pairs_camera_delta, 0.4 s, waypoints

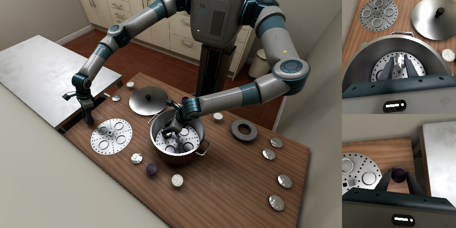R -503 32 939, -22 75 62, -65 -59 48, 52. L -27 79 820, -45 39 80, 33 -76 56, 36. Base. Camera 1586, -4 -60 -80

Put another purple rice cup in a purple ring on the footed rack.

R: position x=+31 y=-23 z=-56 rotation rx=+0.2 ry=-0.2 rz=-0.5 grip=-2 | L: position x=+2 y=-49 z=-47 rotation rx=-0.3 ry=+0.4 rz=-0.9 | base forward=+0 left=+0 turn_left=+0.0
